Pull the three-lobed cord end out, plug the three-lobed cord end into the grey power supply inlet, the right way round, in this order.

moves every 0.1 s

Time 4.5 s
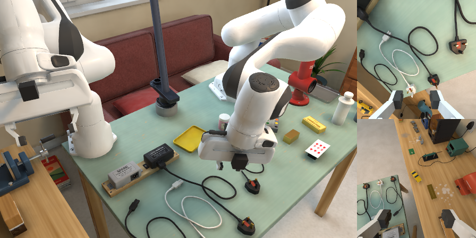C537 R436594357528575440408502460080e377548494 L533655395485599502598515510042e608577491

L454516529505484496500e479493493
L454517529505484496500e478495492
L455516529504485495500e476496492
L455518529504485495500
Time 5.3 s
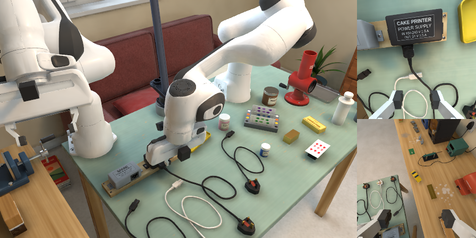C537 R436594357528575440408502460080e377548494 L497671418493599509583501555042e586575484

L474517520500490499500
L481513515500494499500
L487509510
L493505505
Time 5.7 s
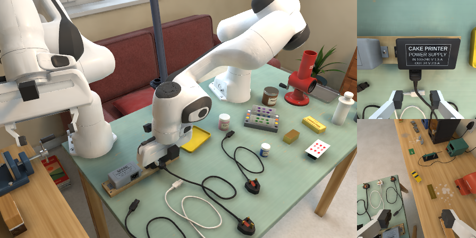C537 R436594357528575440408502460080e377548494 L488677425494599508577499564042e580576482

hold
L499500501
L500500500
Le503503499
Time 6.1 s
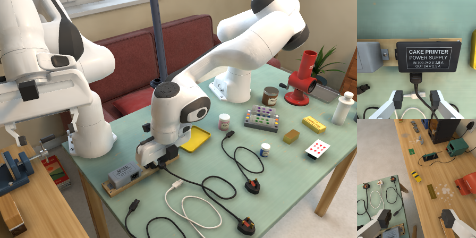C537 R436594357528575440408502460080e377548494 L487677426494599508577500563042e580576482

hold
hold
hold
L499501501
L498505502
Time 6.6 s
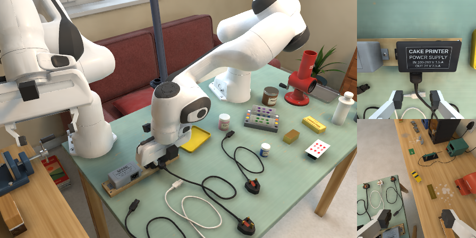C537 R436594357528575440408502460080e377548494 L487677426494599508577500563042e580577482

L497510504
L496515505
L496517505500499500500
L497516504
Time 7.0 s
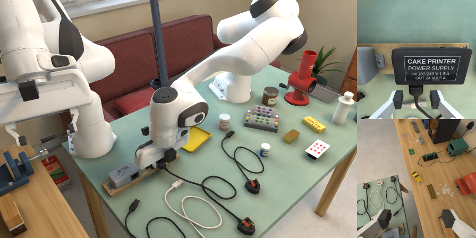C537 R436594357528575440408502460080e377548494 L485683428494599508577499564042e579580480

L498513502
L500509500
L500506500
hold
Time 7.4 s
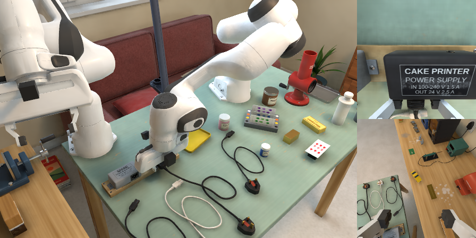C537 R436594357528575440408502460080e377548494 L485688428494599508577499564042e578582480

hold
hold
L500500500500500500460
L500500500500500500460
L500500500500500500460
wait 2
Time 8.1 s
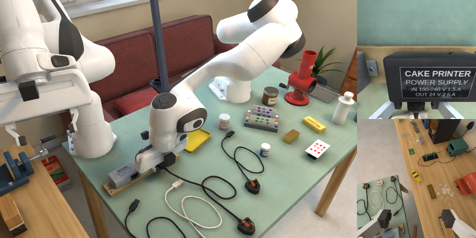C537 R436594357528575440408502460080e377548494 L485688428494599508577500564037e578582479

hold
L500500500500500500471
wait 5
L503500497
L505500495
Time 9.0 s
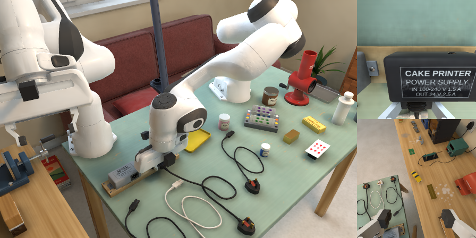C537 R436594357528575440408502460080e377548494 L485688428494599508577500564024e578582479

L508500491
L511500487
L514500484
L513500485
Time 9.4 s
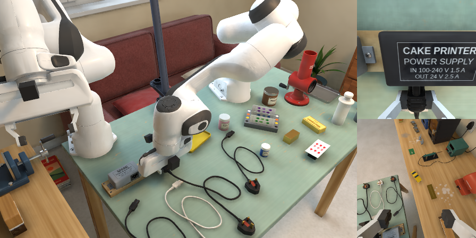C537 R436594357528575440408502460080e377548494 L489688424494599508577499564024e579582479

L506500492
L504500494
hold
hold
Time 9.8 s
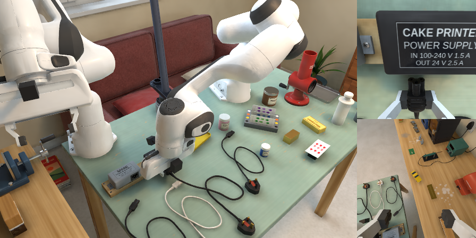C537 R436594357528575440408502460080e377548494 L490688422494599508577500564024e580583479

hold
R503504502504505495460 L502491498
R505508504509510489460 L504482495501499501500
R508512506514516483460 L502480490505494505500
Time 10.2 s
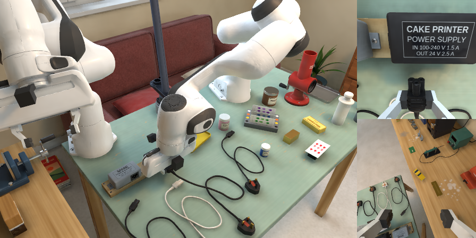C537 R437597358531577444406516471069e377547493 L491683420492599509576500565024e581581480

R510515507518521479460 L498484488509489508500
R511518509521523479467 L496487486512485509500
R512519510523523480500 L493488486513484510500e509520495
R513519510524523481500 L494490485513483511500
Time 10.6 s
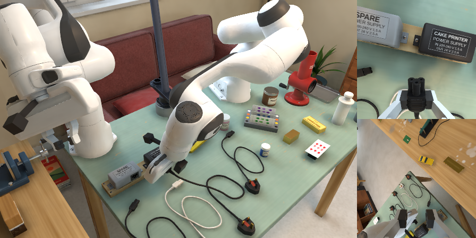C537 R443605362539582458414548515029e378546491 L489677414474594523559496581024e584586479

R513519510525524482500 L494491485513483511500
R512519510525524484500 L493490486513483512500
R512519510526524486500 L494490486513483512500
R513520510527524487500 L494489485513483511500
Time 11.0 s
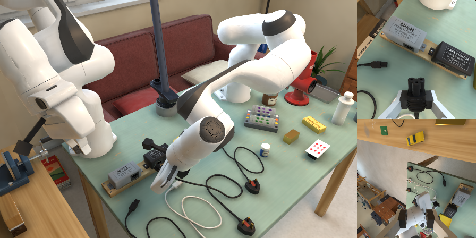C537 R448613367546585475442550564029e381542486 L486673408452582531538487592024e588595477

R513519510527524489500 L493489485513483511500
R512519510527524491500 L494489485513483511500
R512519510528525492500 L495490485513483511500
R512520510529525493500 L493490485513483512500
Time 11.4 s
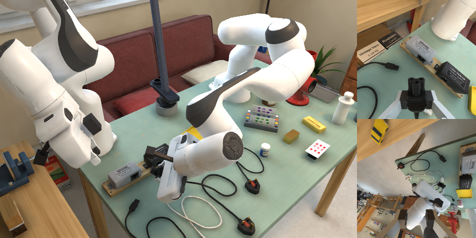C537 R453622371552585493480520596029e386538479 L484668401432566531516472595024e590601476

R512519510529524495500 L493490485512483511500
R512519510529524497500 L495491486511484510500
R512519510530524498500 L496491488510487509500
R512519510530523500500 L496494490508490507500
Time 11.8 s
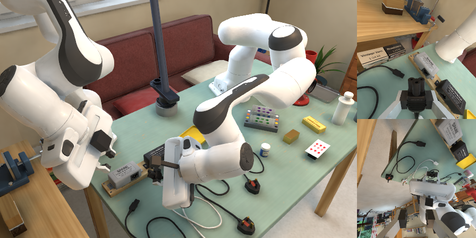C537 R459630376556582511517475595029e394534471 L482664396417551524501458591024e592607477

R512519510530523502500 L496494492506491506500
R512519510531522504500 L498496495504494504500
R512519510531522505500 L500498497502497502500
R513520511530522506500 L499499499501498501500
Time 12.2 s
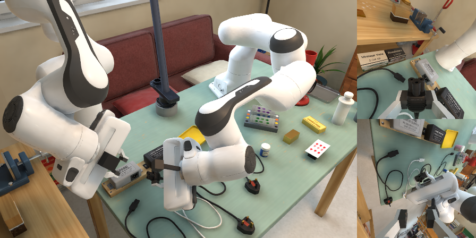C537 R464639380558577529550439562029e404531460 L481663393413546520496453588024e593610477

R515521512529521508500
R515521512528522510500
R515521511527523511500
R515519510524524512500
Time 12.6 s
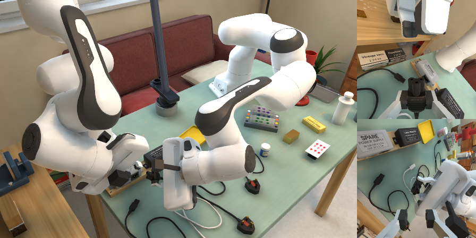C537 R471648385558571540574433511029e415530450 L481663393413545520495453588024e593610477

R514518510521524513500
R511514508517520512500
R508511507512514508500
R506507504505507504500
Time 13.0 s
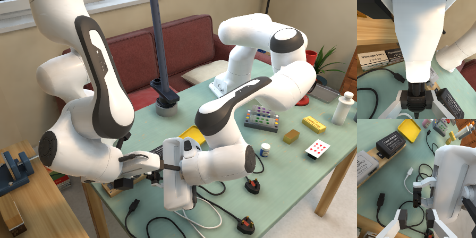C537 R476654389558570541581447476029e420531446 L481663393413545520496453588024e593610477

R504505503
R502502501
hold
R500500500
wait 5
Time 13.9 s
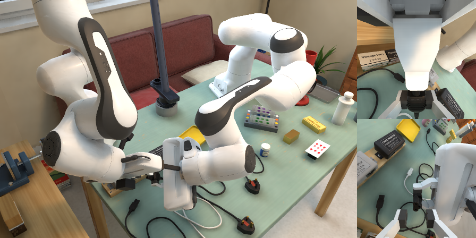C537 R476655389558571540581447476029e421531446 L481663393413545520496453588024e593610477

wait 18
R504503502
R507507504
R507509505
R506508505
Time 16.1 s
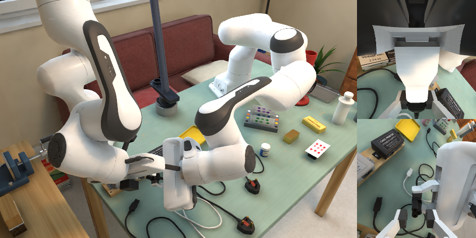C537 R479657390558571540581447476029e424531445 L481663393413545520496453588024e593610477

R505506504
R504504502
R502502501
hold
